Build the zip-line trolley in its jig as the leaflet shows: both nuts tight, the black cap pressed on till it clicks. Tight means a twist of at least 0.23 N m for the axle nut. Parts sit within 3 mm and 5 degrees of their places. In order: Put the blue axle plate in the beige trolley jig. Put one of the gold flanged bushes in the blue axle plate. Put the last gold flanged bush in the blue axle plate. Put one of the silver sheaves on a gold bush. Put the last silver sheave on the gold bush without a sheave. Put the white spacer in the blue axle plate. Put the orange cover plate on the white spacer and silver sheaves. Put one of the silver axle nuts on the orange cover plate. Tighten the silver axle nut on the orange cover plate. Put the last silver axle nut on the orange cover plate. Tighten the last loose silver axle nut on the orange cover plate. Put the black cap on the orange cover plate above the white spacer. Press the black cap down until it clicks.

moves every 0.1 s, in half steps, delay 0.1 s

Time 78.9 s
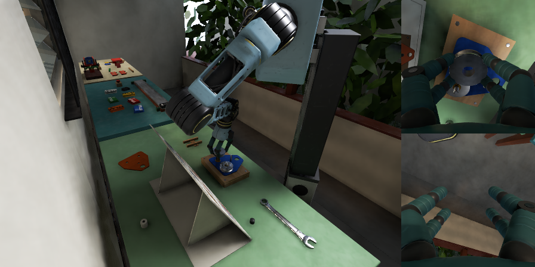C530 R561557569500600500415500553056t519464630i519536631m481536631r481464631e635509554 L516630443489599509564500577035t519526631i519475630m481474630r481526631e492552373

L501512497
L501514497
L501514497
L502512499
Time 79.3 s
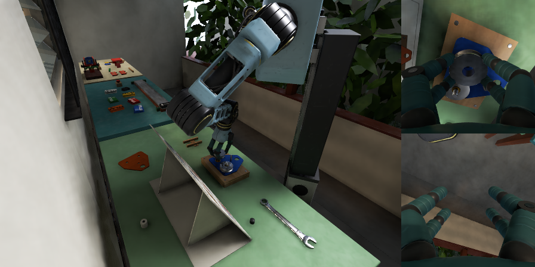C530 R561557569500600500415500553056t519464630i519536631m481536631r481464631e635509554 L516633443489599509564500577035t519526631i519475630m481474630r481526631e492552373

L502512499
L502510499
L501508497
L499504498
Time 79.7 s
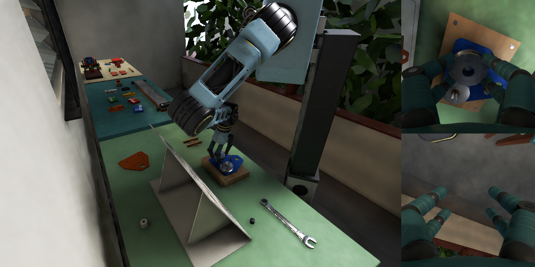C530 R561557569500600500415500553056t519464630i519536631m481536631r481464631e635509554 L516635444489599509564500577035t519526631i519475630m481474630r481526631e493553374

L497502499
L497502502
L495502503499500498500i501513496m501514496r501486496
L497504502494500494500
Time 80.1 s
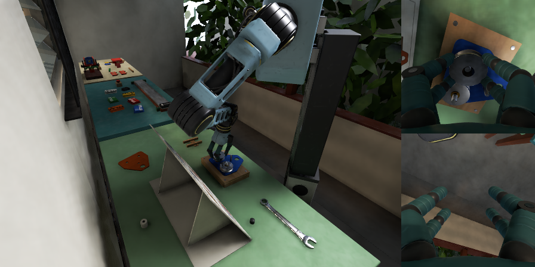C530 R561557569500600500415500553056t519464630i519536631m481536631r481464631e635509554 L516635444489599509564500577035t519526631i519475630m481474630r481526630e493553374

L497508502491500489500
L498508501489500486500
L499508498489500486500
L501508497491500487500
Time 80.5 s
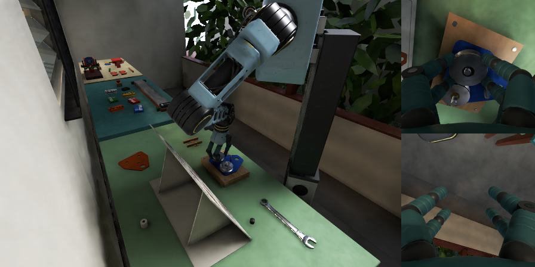C530 R561557569500600500415500553056t519464630i519536631m481536631r481464631e635509554 L515637444494600504564501577035t519526631i519475630m481474630r481526630e492553376

L501510497494500490500
L502510499
L502510499
L503508498
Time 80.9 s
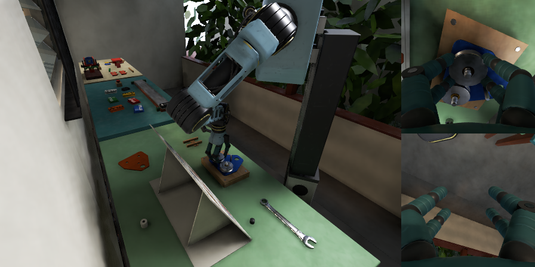C530 R561557569500600500415500553056t519464630i519536631m481536631r481464631e635509554 L515638444501600499564500577035t519526631i519475630m481474630r481526630e491554378

L502508496
hold
hold
Lt500492498i501512497m501513497r501488497
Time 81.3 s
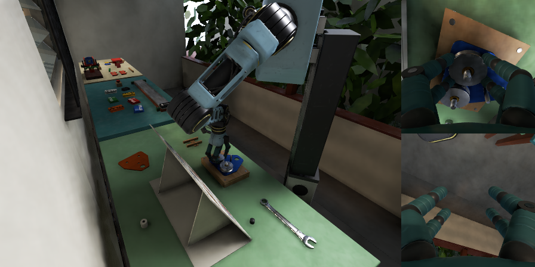C530 R561557569500600500415500553056t519464630i519536631m481536631r481464631e635509554 L515640444501600499564500577035t519526631i519475630m481474630r481526630e492554378

Lt500496499i500506499m500506499r500494499
Lt500501500i500499500m500499500r500501500
Lt500503500i500498500m500498500r500503500
Lt500505500i500496500m500496500r500505500
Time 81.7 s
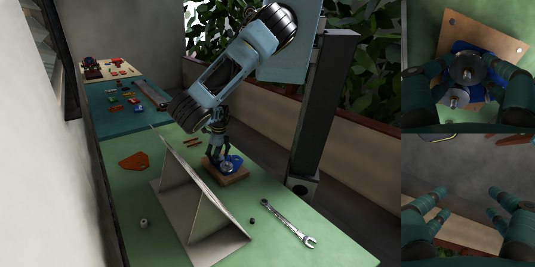C530 R561557569500600500415500553056t519464630i519536631m481536631r481464631e635509554 L515640444501600500564500577037t519526631i519474630m481473630r481526631e492554378

Lt500509500i500491500m500491500r500509500
Li500490500m500491500r500508500
Li500494500m500494500
hold
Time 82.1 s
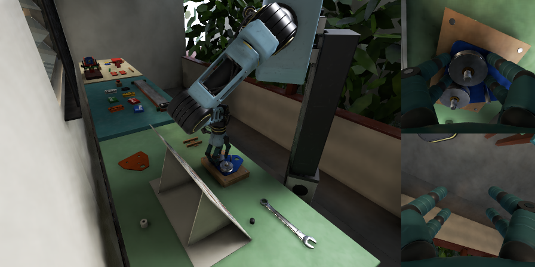C530 R561557569500600500415500553056t519464630i519536631m481536631r481464631e635509554 L515640444501600499564500577052t519535631i519466631m481466630r481534631e492554378

Lm500500501
Li500500501m500500501
L501488497
L501472497
L499444498500498500500
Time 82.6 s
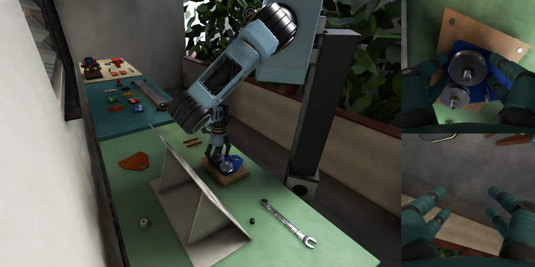C530 R561557569500600500415500553056t519464630i519536631m481536631r481464631e635509554 L515640444501600499564500577056t519536631i519464631m481464631r481536631e492554378

L498418497500496500500
L485398491500480500500
L468386483500456500500
L448384471500436500500
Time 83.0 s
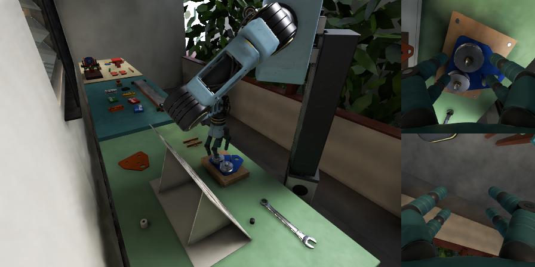C530 R561557569500600500415500553056t519464630i519536631m481536631r481464631e635509554 L515628444501600500561500579056t519536631i519464631m481464631r481536631e489550375

L434384464500426500500
L426388459498424501500
L421392458498422501500e498432444
L418394458498422501500
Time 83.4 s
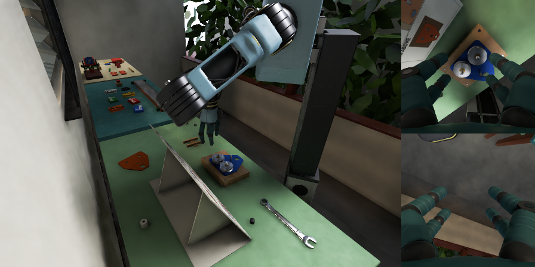C530 R561557569500600500415500553056t519464630i519536631m481536631r481464631e635509554 L504608439501600501526499597056t519536631i519464631m481464631r481536631e488541365

L415394457499422498500
L414394455499422498500
L416394454500420500500
L414400448498420501500
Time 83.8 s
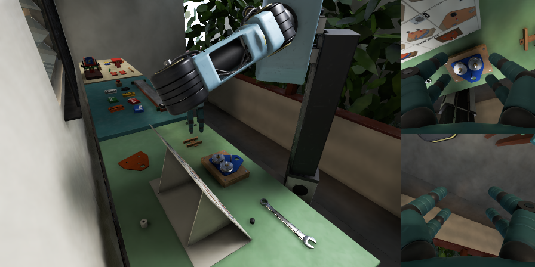C530 R561557569500600500415500553056t519464630i519536631m481536631r481464631e635509554 L490590433501600501481500598056t519536631i519464631m481464631r481536631e489529356

L413406439498420501500
L414418425500422500500
L413430413500422500500
L416448399500422500500
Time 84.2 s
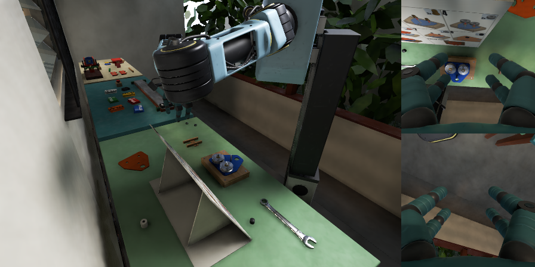C530 R561557569500600500415500553056t519464630i519536631m481536631r481464631e635509554 L475574423500600501439500579056t519536631i519464631m481464631r481536631e493520348

L420466390498422501500
L424480382498422501500
L428490377498422501500
L432500375498422501500
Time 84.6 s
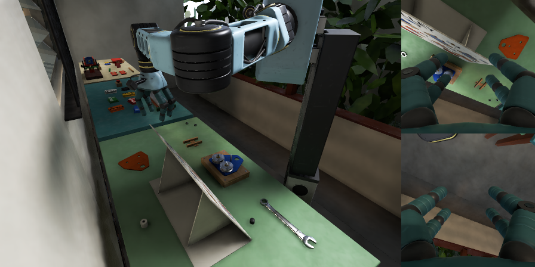C530 R561557568500600500415500553056t519464630i519536631m481536631r481464631e635509554 L461567406500600501410500544056t519536631i519464631m481464631r481536631e501514341

L434512376498422501500
L440534381498422501500
L447558392498422501500
L460588412498422501500
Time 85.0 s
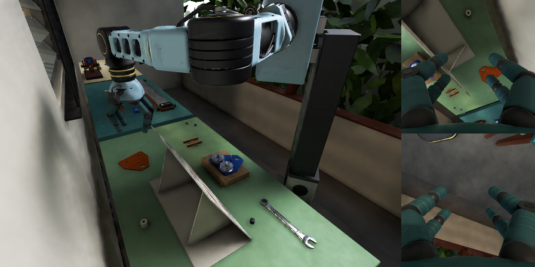C530 R561557568500600500415500553056t519464630i519536631m481536631r481464631e635509554 L449569386500600501400500499056t519536631i519464631m481464631r481536631e508511337

L475612435498422501500
L490628459498422501500
L501636476498422501500
L506640484497422502500
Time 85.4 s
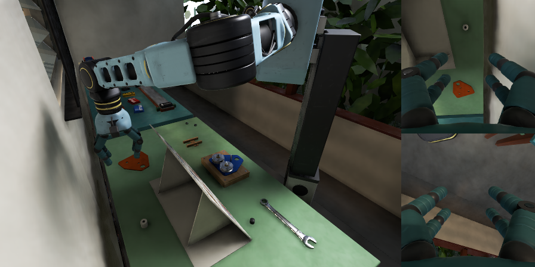C530 R561557568500600500415500553056t519464630i519536631m481536631r481464631e635509554 L443586373501600501411501455056t519536631i519464631m481464631r481536631e507512337

L508642490498422501500
L509640492499424503500
L510638494499424503500
L510628494499432503500e473548529
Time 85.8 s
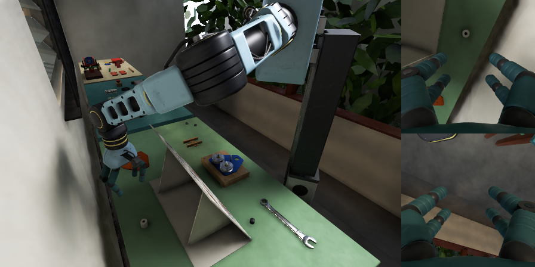C530 R561557568500600500415500553056t519464630i519536631m481536631r481464631e635509554 L443610371501600500440501420056t519536631i519464631m481464631r481536631e504519340

L510612494498440501500
L507588496499452503500
L508566497498464501500
L507542500499478503500
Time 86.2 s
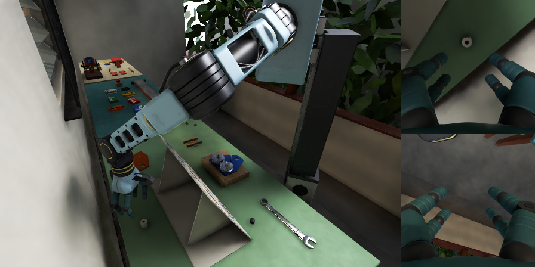C530 R560557568500600500415500553056t519464630i519536631m481536631r481464631e635509554 L444629369501600500474500404056t519536631i519464631m481464631r481536631e499528345

hold
L503506501501496502500
hold
hold
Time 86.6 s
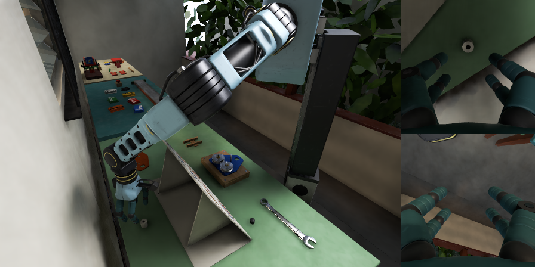C530 R561557568500600500415500553056t519464630i519536631m481536631r481464631e635509554 L445635369500600500483500401056t519536631i519464631m481464631r481536631e499530346

hold
L501522502t500492501i500508500m500508500r500492501
L501544502t500488501i500512500m500512500r500488501
L503560501t500488500r500488500
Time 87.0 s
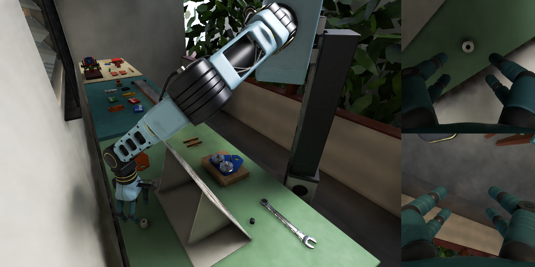C530 R561557568500600500415500553056t519464630i519536631m481536631r481464631e635509554 L444635369500600500483500401054t519535631i519465631m481465631r481535631e499531347

L502560499t500496499i500507499m500507499r500494499
L502550499498500501500t500497500m500503500r500496500
L502538499t500495499i500507498m500506498r500494499
L503524501t499500500i500501500m500501500r500500501
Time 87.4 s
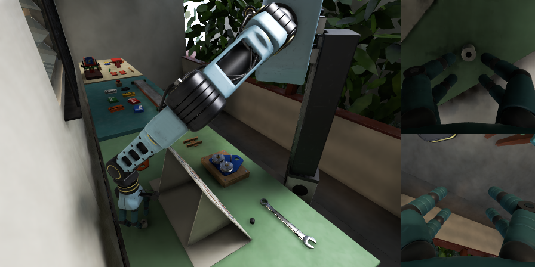C530 R560557568500600500415500553056t519464630i519536631m481536631r481464631e635509554 L444645369500600500483500401033t519525631i519476631m481476631r481525631e497537352

Lt499500500r500501500
Lr500502501
Lr500501500
Lt501500500
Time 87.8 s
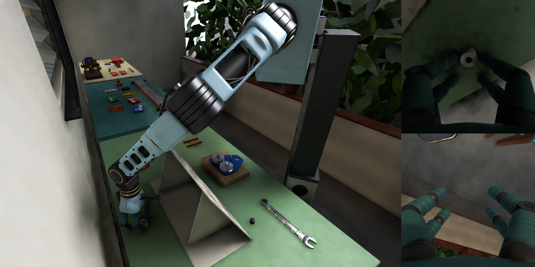C530 R561557568500600500415500553056t519464630i519536631m481536631r481464631e635509554 L444648369500600500483500401030t518523631i519477631m481477631r481524631e496539354

hold
Lt500495500i500504500m500504500r500494500
Lt500495500r500495500
Lt500495500i500505500m500505500r500495500
Lt500495500i500505500m500504500r500495500
Lt500495500i500504500m500504500r500495500
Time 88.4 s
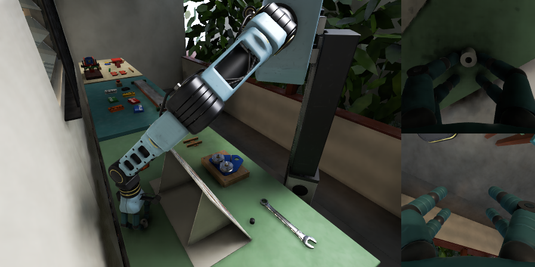C530 R561557568500600500415500553056t519464630i519536631m481536631r481464631e635509554 L444648369500600500483500401022t519519631i519481631m481480631r481519631e496539354

Lt500499500i500499500m500504500r500495500
Lt500501500m500504500r500495500
Lm500504500r500495500
Li500501500m500504500r500495500
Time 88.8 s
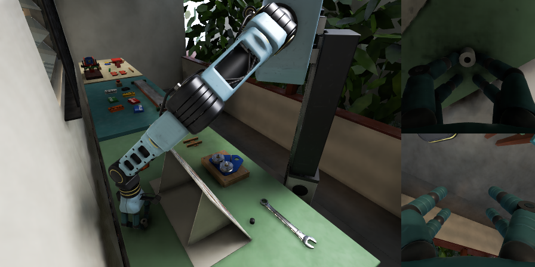C530 R561557568500600500415500553056t519464630i519536631m481536631r481464631e635509554 L444648369500600500483500401020t519517631i519481631m481485631r481514631e496539353

Lm500499500r500495500
Lr500495500
Lm500498500r500495500
L502494499t500497499i500504499m500504499r500497499
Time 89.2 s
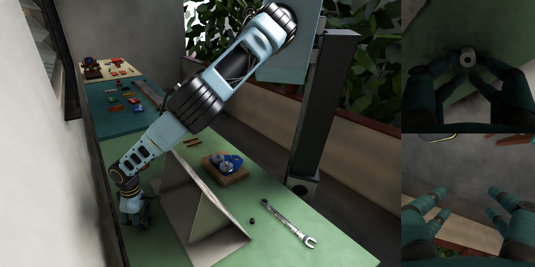C530 R561557568500600500415500553056t519464630i519536631m481536631r481464631e635509554 L444648369500600500483500401021t519518631i519481631m481486631r481509631e496539354

L502484499t500493498i500509497m500510497r500493496
L502470499t500490497i500514495m500514495r500490494
L502454499t500491497r500491495
L501434502500508500500i500514495m500510496r500491496
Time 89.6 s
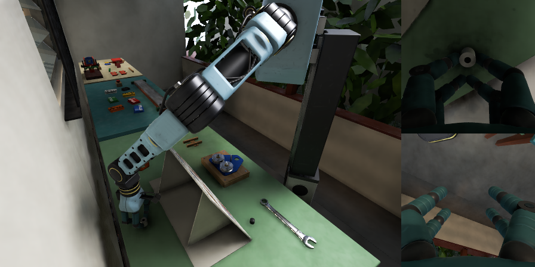C530 R561557568500600500415500553056t519464630i519536631m481536631r481464631e635509554 L444646369500600500484500401017t519516631i519483631m481491630r481504629e497538352

L501412502502520499500
L499390503502534499500
L497366507502544499500
L497352507499550498500
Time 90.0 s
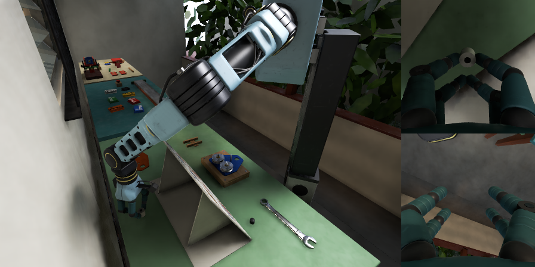C530 R561557568500600500415500553056t519464630i519536631m481536631r481464631e635509554 L444633370500600500474500403016t519515631i519483631m481492629r481504629e499529346

L497344509499552498500
L497342509499552498500
L495340510501554497500
L498342516501554497500
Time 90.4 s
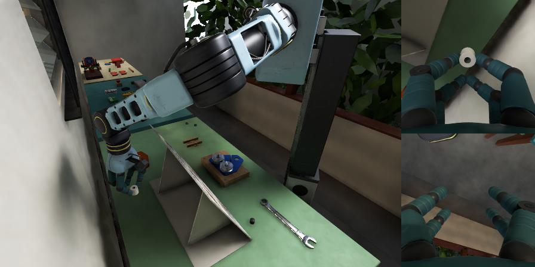C530 R561557568500600500415500553056t519464630i519536631m481536631r481464631e635509554 L443611371499600499451499413016t519515631i519483631m481492630r481504630e504518339

L502342522501554497500
L514354541501554497500
L531370566502554499500
L548398593502554499500
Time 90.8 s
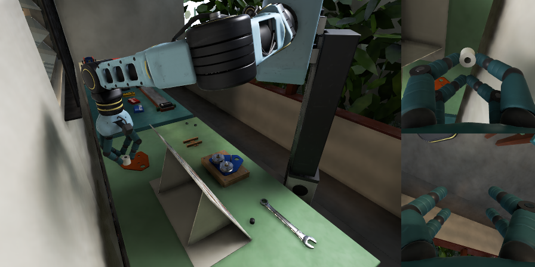C530 R561557568500600500415500553056t519464630i519536631m481536631r481464631e635509554 L443581375499600500424499435016t519515631i519483631m481492630r481504630e508512336

L562432615499554498500
L572462630499554498500
L576484637501554497500
L582500638501554497500e444526536
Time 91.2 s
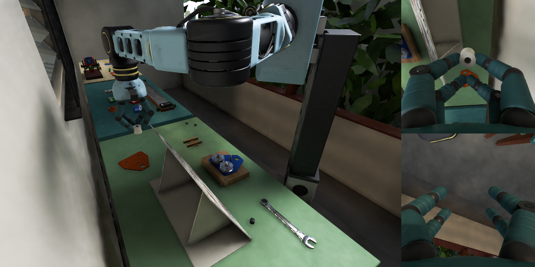C530 R561557568500600500415500553056t519464630i519536631m481536631r481464631e635509554 L453567392499600499408499462016t519515631i519483631m481492630r481504630e506512338

L587512635502554499500e441530545
L596528624502554499500
L603544612502554499500
L610564593502554499500
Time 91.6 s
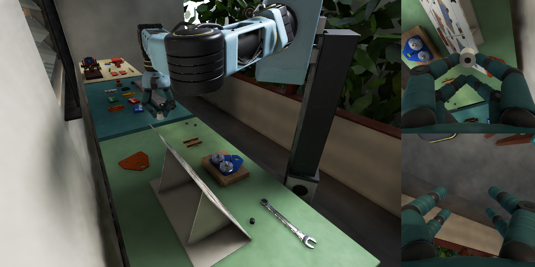C530 R560557568500600500415500553056t519464630i519536631m481536631r481464631e635510554 L467569415499600499400499492016t519515631i519483631m481492630r481504630e497517345

L613580575503554498500
L614592560503554498500
L614598548502554499500
L614602541502554499500
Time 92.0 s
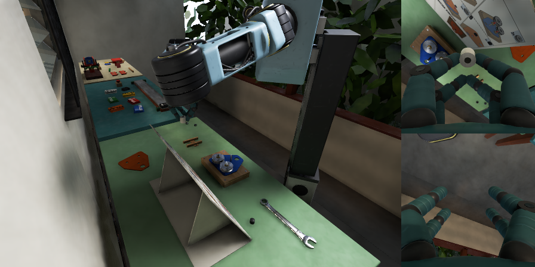C530 R561557569500600500415500553056t519464630i519536631m481536631r481464631e635510554 L485582429499600499403499523016t519515631i519483631m481492630r481504630e490525353

L615604538502554499500
L615604538502554499500
L613604539502554499500e499574565
L612604537502552499500e504574569
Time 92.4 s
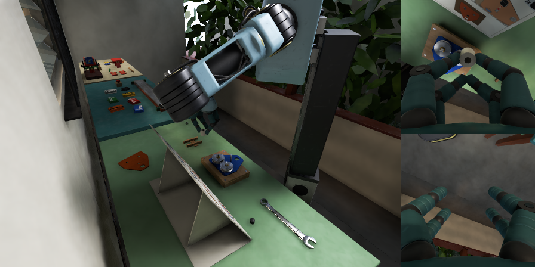C530 R561557569500600500415500553056t519464630i519536631m481536631r481464631e635510554 L504600436500600499415500553015t519515631i519484631m481492630r481504630e489538361

L610604534502552499500
L603596531502548499500
L591584527502544499500
L573568522503536501500
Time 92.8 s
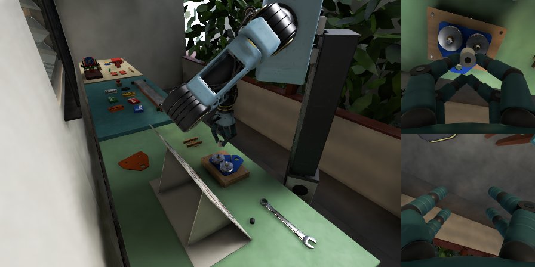C530 R561557569500600500415500553056t519464630i519536631m481536631r481464631e635509554 L522617442500600499435501576015t519515631i519484631m481492630r481504630e491551374

L556552516503526501500
L537534509501516502500
L519518504500508500500
hold
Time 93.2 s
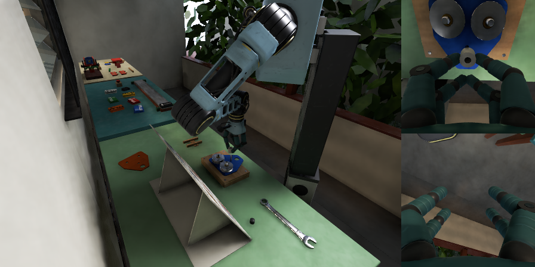C530 R561557569500600500415500553056t519464630i519536631m481536631r481464631e635509554 L533627446500600500449500586015t519515631i519484631m481492630r481504630e494558382

hold
L501500497
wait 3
L500500496
L501500494
hold
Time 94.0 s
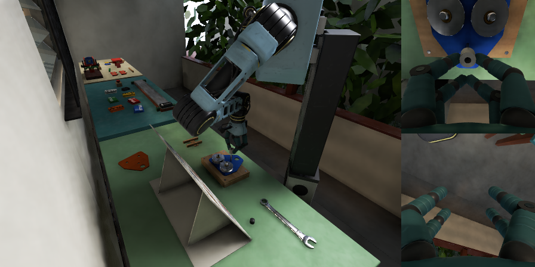C530 R561557569500600500415500553056t519464630i519536631m481536631r481464631e635509554 L534628446500600500450500587015t519515631i519484631m481492630r481504630e494558382

hold
hold
L501500497
L501504497
L499510498
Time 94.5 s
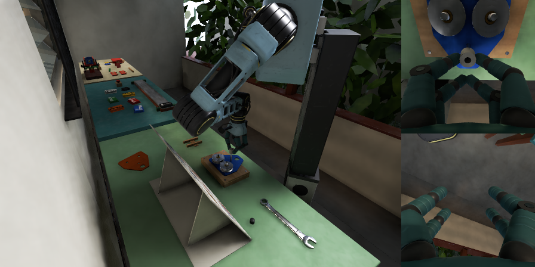C530 R561557569500600500415500553056t519464630i519536631m481536631r481464631e635509554 L534628445500600500450500587015t519515631i519484631m481492630r481504630e494558382

L501512497
L501512497
L501512497
L501510497
